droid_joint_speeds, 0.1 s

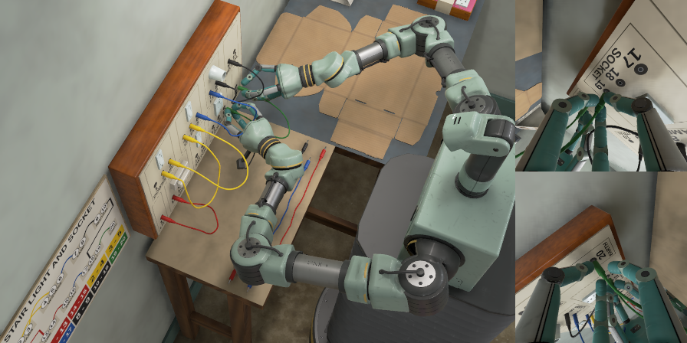R joints 58 58 -70 112 23 -30 -49, 626 -205 202, 84 47 -27, -54 73 -42, 25, tips 0 -21 147, 18 10 147, -18 10 147. L joints 74 12 -96 99 10 -69 3, 631 -123 202, 86 -48 -18, 52 80 29, 8, tips 0 13 147, 9 -7 144, -10 -7 144. Torso joints 365. Base. Camera 155 766 1660, 20 -45 -87, -91 -41 0

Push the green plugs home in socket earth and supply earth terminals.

[0.00, 0.00, 0.01, 0.02, 0.00, -0.02, 0.01, 0.82, 0.000, 0.000, 0.000, 0.000, 0.000, 0.000, 0.000, 0.000, 0.000, -0.02, 0.01, 0.01, 0.06, 0.00, -0.06, 0.01, 0.83, 0.000, 0.000, 0.000, 0.015, -0.001, 0.002, -0.015, -0.001, 0.004, 0.000, 0.000, 0.000, 0.00]
